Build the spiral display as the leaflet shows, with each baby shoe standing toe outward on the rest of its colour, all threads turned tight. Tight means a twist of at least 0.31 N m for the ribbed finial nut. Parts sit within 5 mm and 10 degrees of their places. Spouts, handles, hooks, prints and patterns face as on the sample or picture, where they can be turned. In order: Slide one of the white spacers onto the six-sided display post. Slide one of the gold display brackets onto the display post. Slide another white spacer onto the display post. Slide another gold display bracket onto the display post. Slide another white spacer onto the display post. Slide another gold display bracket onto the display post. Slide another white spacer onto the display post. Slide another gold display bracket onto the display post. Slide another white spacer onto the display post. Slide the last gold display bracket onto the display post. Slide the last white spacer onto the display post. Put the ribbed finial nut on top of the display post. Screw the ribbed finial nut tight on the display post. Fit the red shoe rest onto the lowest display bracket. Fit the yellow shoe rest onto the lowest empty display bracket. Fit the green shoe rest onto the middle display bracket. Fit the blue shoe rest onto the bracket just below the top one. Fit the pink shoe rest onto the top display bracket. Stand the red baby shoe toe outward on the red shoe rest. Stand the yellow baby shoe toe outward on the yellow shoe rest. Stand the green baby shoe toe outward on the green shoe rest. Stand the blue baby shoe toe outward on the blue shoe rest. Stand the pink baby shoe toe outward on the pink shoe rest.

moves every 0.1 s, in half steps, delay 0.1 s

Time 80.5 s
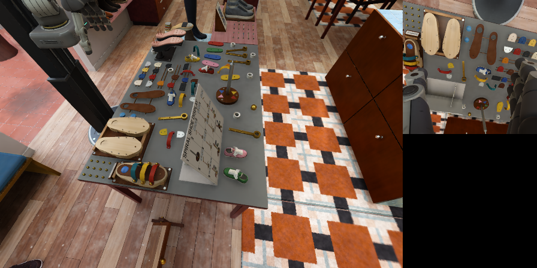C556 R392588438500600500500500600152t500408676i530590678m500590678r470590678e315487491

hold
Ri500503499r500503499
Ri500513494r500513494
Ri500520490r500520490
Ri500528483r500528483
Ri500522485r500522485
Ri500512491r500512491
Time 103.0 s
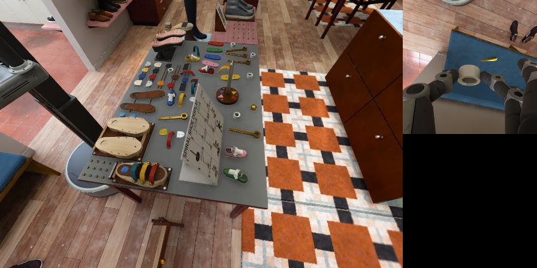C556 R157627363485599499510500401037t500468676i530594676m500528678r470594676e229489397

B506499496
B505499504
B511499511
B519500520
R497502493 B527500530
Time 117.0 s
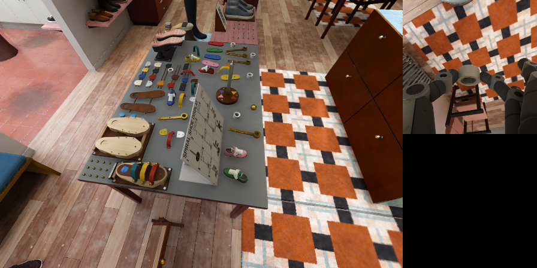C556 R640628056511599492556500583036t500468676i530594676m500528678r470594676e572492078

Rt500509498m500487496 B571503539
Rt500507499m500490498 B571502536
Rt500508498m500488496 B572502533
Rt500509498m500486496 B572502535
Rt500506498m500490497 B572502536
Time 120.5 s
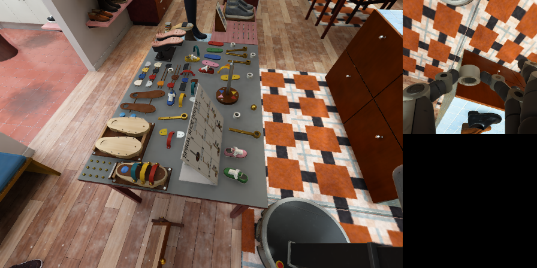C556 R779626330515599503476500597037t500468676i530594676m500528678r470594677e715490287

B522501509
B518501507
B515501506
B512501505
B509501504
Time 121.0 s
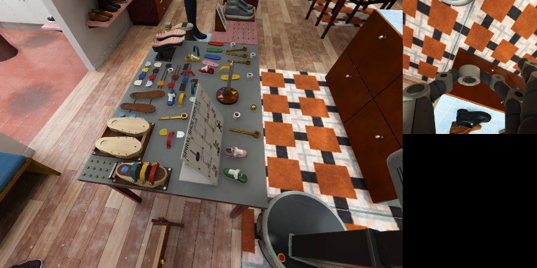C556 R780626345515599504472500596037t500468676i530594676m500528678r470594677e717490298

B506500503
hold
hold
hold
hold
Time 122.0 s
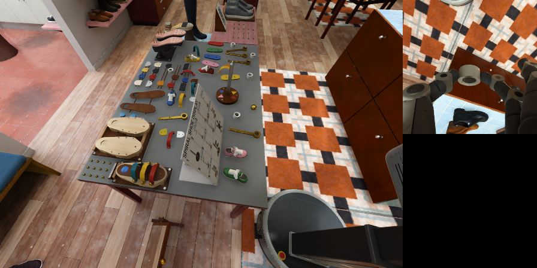C556 R780626346515599504472500596037t500468676i530594676m500528678r470594677e717490300

R500524500e487518494
R500540500e488532497
R499550502e492538499
R499554502e495540498
R500550500e493538497
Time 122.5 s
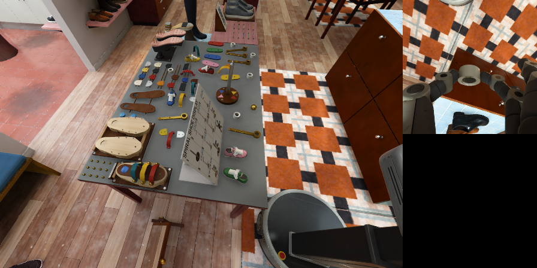C556 R780637347514599504472500596037t500468676i530594676m500528678r470594677e718499300

R501542498e487534494
R500538500e485534494
R500542500e487534494
R500542500e487534494
R500532500e479532493
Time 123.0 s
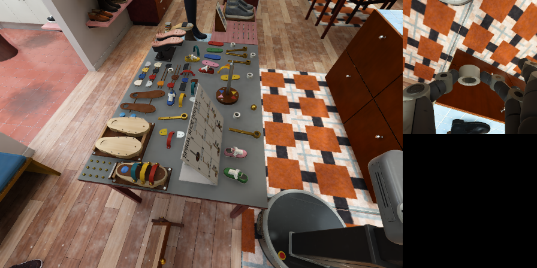C556 R780647346515599504472500596037t500468676i530594676m500528678r470594677e718510300

R500516500e477520492
hold
hold
hold
hold
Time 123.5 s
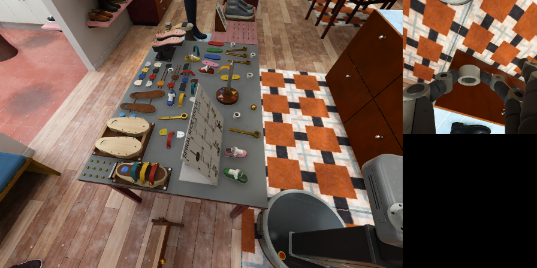C556 R780650346515599504472500596037t500468676i530594676m500528678r470594677e717513300

hold
B502500500
B507500502
B513500504
B519500505
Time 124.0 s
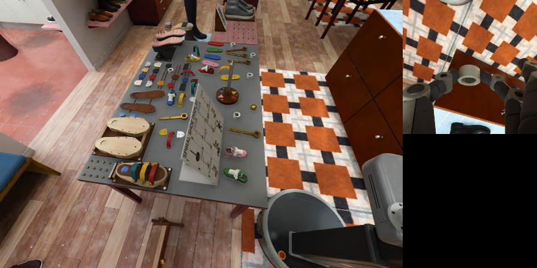C556 R780650350515599504471500596037t500468676i530594676m500528678r470594677e717513303

B525500506
B530500508
B535500510
B540500512
B545500514
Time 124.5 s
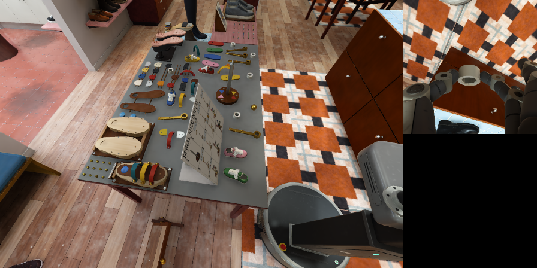C556 R782650371514599505467500595037t500468676i530594676m500528678r470594677e721513321

B550501517
B554501519
B557501518
B560501519
R499502502 B563501521
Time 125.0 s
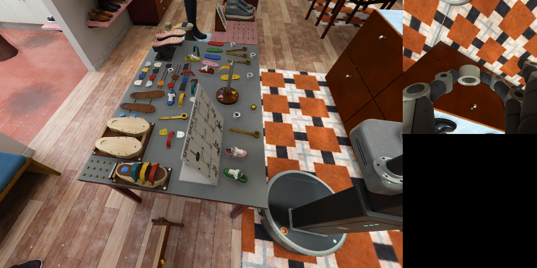C556 R782650407514599506461500592037t500468676i530594676m500528678r470594677e725513353

B566501522
B569501523
B570502524
B571502524
B572502523
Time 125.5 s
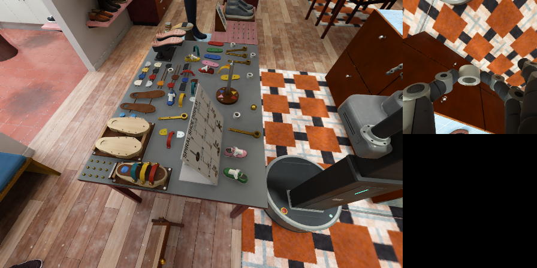C556 R779650453513599507452500588037t500468676i530594676m500528678r470594677e727513394

B572501523
B572501523
B571502524
B569502524
B567501521
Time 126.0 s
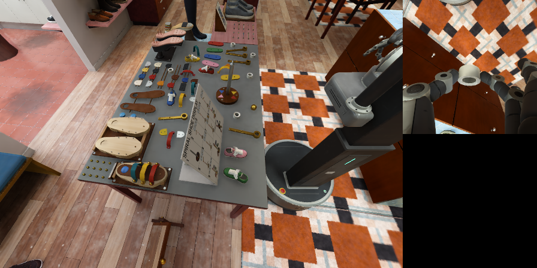C556 R772650496513599508445500584037t500468676i530594676m500528678r470594677e725513437

B565501520
B563501522
B560502521
B556501519
B552501516
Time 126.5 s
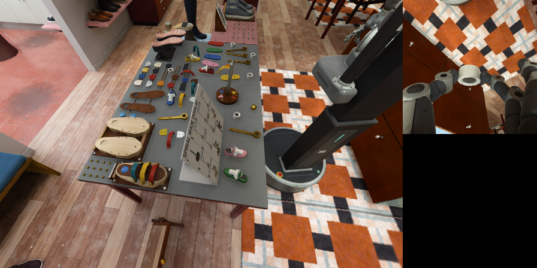C556 R761650540512599509438500579037t500468676i530594676m500528678r470594677e720513473

B548501515
B544501514
B539501512
B534501511
Rm500491498 B528501509
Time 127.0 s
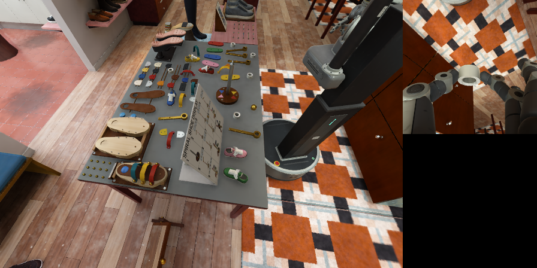C556 R753650565512599510434500575037t500468676i530594676m500528678r470594677e715513498

B523500506
B518500504
B512500504
hold
B502500505
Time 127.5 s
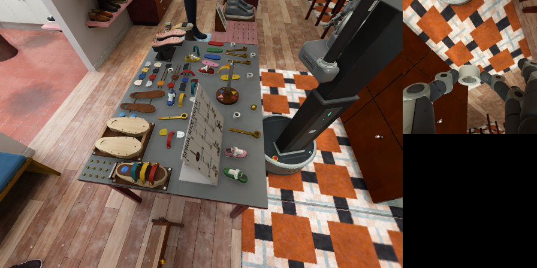C556 R750650576511599510433500574037t500468676i530594676m500528678r470594677e713513506

B503500510
B506500518
R500504503 B509501525
R498504501 B511501531
B514501536
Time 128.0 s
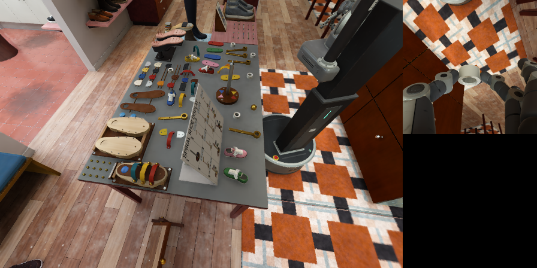C556 R740650584510599511427500569037t500468676i530594676m500528678r470594677e709513511

B517501543
R498502501 B519501550
B521501555
B524502560
B525502565
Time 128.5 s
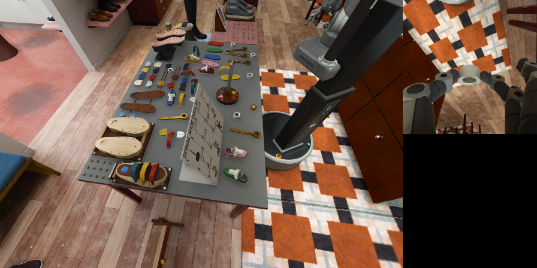C556 R716650600508599513416500555037t500468676i530594676m500528678r470594677e697513524

B527502568
B528502571
B529502576
B529503578
R498502500 B530503580
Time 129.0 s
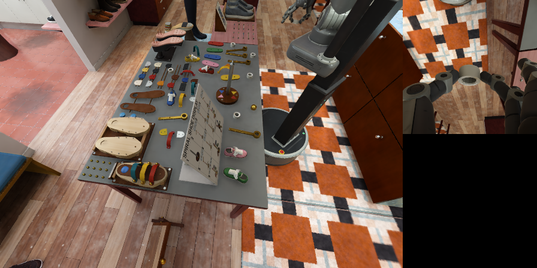C556 R668650616504599514403500525037t500468676i530594676m500528678r470594677e675513538

B531503579
B530503578
B530503578
B529503576
B528503574
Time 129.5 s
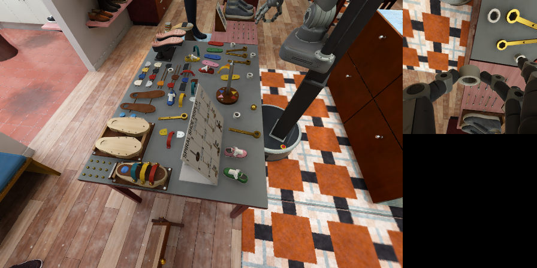C556 R622650618500599515400500497037t500468676i530594676m500528678r470594677e649513545

B527503570
B526502565
B524502560
Rt500507498m500489497 B523502555
Rm500490497 B520502550
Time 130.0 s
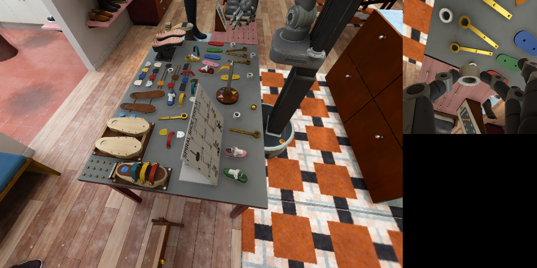C556 R570652607498599514405502468037t500468676i530594676m500528678r470594677e628512540

R551484487 B517502544
B514502538
B511502532
Rm500489497 B510502526
Rm500490497 B508502518
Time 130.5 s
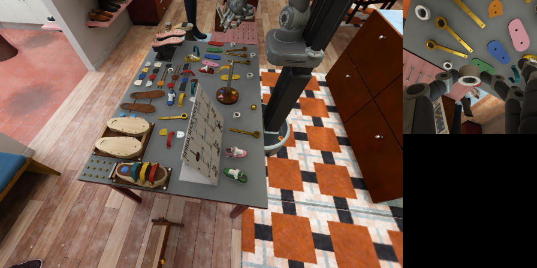C556 R554651595494599514411501455037t500468676i530594676m500528678r470594677e618511536

R513496502m500489497 B505502510
Rm500490497
hold
hold
hold
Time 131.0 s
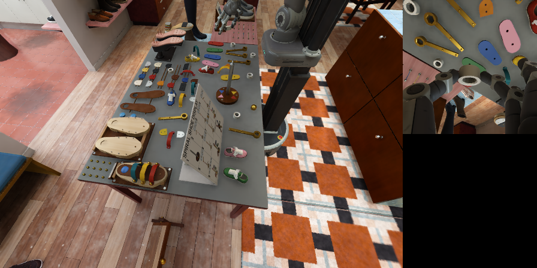C556 R552651594494599514411501454037t500468676i530594676m500528678r470594677e616511536

R491496479502512501500 B500500500
R472492456503526502500
R461488433506536502500m500489497
R457484423508542503500t500509498m500486496
R457482416508546503500t500511497m500483495
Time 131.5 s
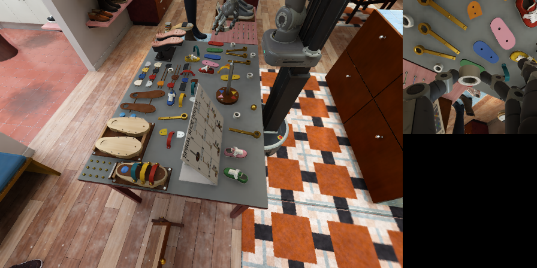C556 R544648581496598520403501478037t500468676i530594676m500528678r470594677e614510529

R459482412506550502500t500512496m500481494
R461480409506552502500t500514496m500479493
R464480409507554500500
R469480405507554500500m500478493
R475480404506554499500
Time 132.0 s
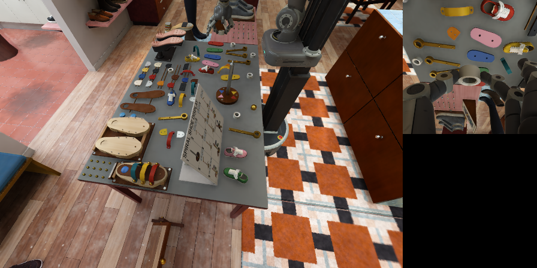C556 R533642556508596527404500528036t500469675i530594676m500528678r470594677e610510522

R480478403507554497500
R486480402507554497500
R493482402505556496500
R498482403505556493500e403534512
R502484404505554493500
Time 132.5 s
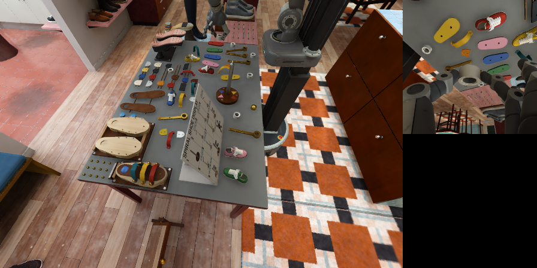C556 R530637528525593525431499573036t500469675i530594676m500528678r470594677e600512520

R508486403503554492500
R516488401503554492500
R522490403503554492500
R528492405500554493500
R531494407499554492500
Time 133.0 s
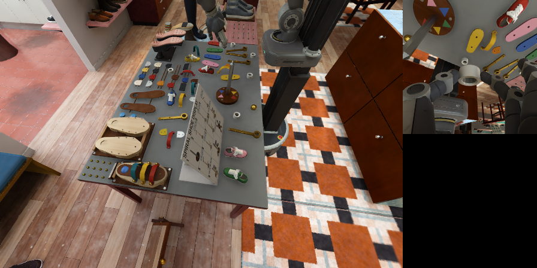C556 R534633501541590511477498597036t500469675i530594676m500528678r470594677e593515516

R539500407499554492500
R541504407499552492500
R539504420497544493500
R534504441496534495500
R523502465497522498500
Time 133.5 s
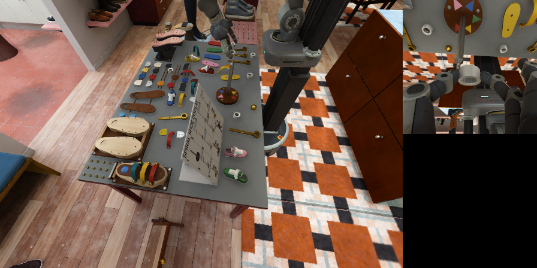C556 R544633478549587491521498598036t500469675i530594676m500528678r470594677e593515513

hold
Rt500513496m500479493
Rt500508498m500486496
Rt500505499m500490498
hold
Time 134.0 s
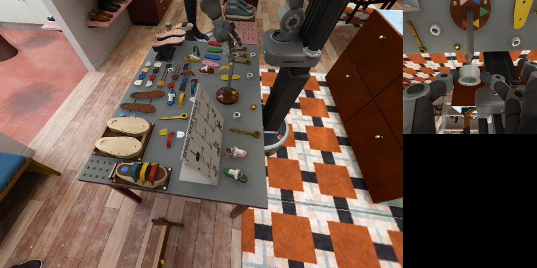C556 R544633476549587489525499597037t500468676i530594676m500528679r470594677e594514513

R506502499m500490497
hold
R506500499
hold
hold
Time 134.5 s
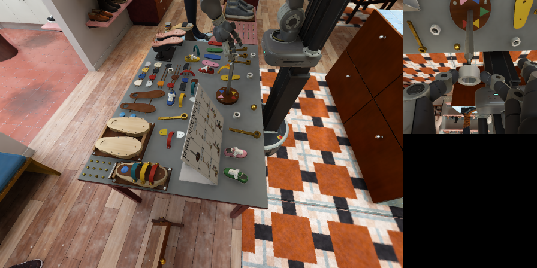C556 R545634476548587489525499597037t500468676i530594676m500528678r470594677e594514513

R502510497
R501520496
R501526498
R503530500e426536511
R506536499500500500500
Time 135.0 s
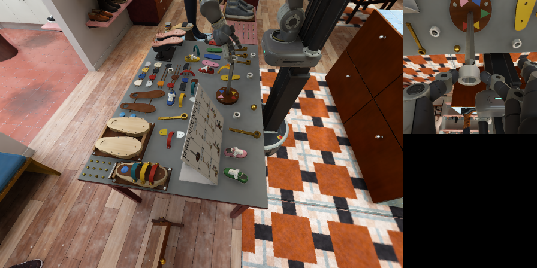C556 R544639476549587489524499597037t500468676i530594676m500528678r470594677e590516513

R503542500
R504560498
R504576498t500507498m500489497
R506584499t500509497m500486496
R506584499t500510497m500484495
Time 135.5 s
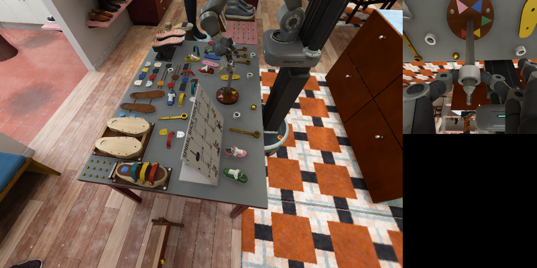C556 R544659476549586489524498597036t500468676i530594676m500528678r470594677e578523513

R506584499t500511497m500482495
R506586499t500512497m500480494
R506586499t500514496m500478493
R506584499e417578503
R506584499
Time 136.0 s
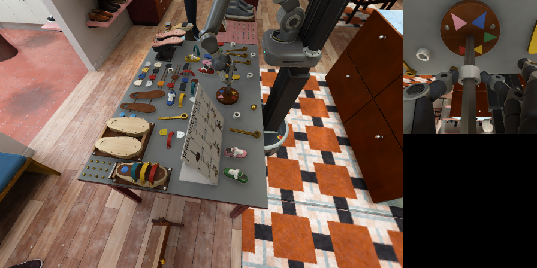C556 R544682476549586489524499597036t500469675i530594676m500528678r470594677e562535512

R506586499
R504586498
R504580498
R506554499
R506526499
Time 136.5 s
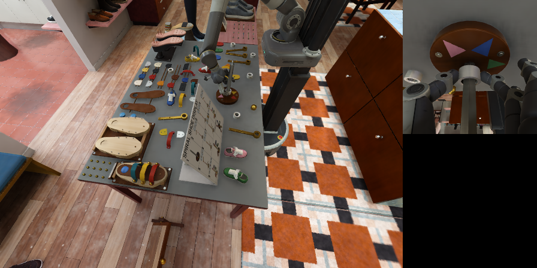C556 R544700476549586489524499597036t500469675i530594676m500528678r470594677e550550510

R506510499
hold
hold
R504500501
hold
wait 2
